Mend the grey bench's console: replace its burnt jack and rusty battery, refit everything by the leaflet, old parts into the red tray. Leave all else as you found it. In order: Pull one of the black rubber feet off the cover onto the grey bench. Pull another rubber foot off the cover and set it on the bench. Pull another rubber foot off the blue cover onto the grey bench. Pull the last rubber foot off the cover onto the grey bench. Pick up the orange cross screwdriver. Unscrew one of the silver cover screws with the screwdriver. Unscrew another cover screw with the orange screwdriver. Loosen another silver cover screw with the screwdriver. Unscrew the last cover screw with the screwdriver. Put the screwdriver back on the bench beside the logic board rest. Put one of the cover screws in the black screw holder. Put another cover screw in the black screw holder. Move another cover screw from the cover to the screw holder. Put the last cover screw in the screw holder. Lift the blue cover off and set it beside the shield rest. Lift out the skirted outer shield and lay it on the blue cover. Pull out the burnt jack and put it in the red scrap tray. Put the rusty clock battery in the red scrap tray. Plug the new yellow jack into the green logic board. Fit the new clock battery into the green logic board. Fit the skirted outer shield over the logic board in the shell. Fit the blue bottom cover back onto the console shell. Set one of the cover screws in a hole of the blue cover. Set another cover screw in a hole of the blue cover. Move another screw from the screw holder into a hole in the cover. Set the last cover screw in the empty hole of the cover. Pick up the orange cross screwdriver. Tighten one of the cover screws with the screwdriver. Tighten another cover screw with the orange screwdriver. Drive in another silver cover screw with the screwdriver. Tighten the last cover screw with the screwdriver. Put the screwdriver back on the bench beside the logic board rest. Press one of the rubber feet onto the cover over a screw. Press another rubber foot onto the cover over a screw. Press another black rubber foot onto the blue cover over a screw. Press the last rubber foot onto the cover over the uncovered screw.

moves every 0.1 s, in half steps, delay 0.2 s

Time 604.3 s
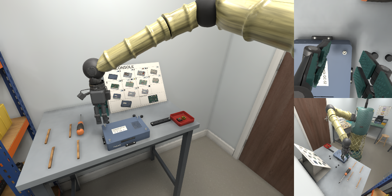C526 R440591389501600499466501594050e549484391

R420504514502406501500
R427506513502406501500e446556483
R435508511501406503500
R447510510499408502500
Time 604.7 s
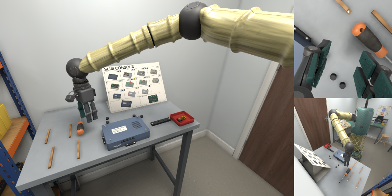C526 R423592392501600500414501550050e536495387

R455510508502406501500
R469514504502404501500
R479514500502410501500
R492510502500444500500
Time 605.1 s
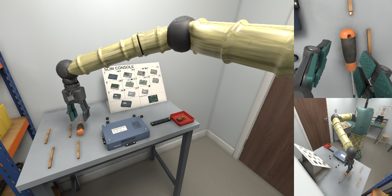C526 R414594394500600500400500491050e529502384

R497502501500478500500
hold
hold
hold
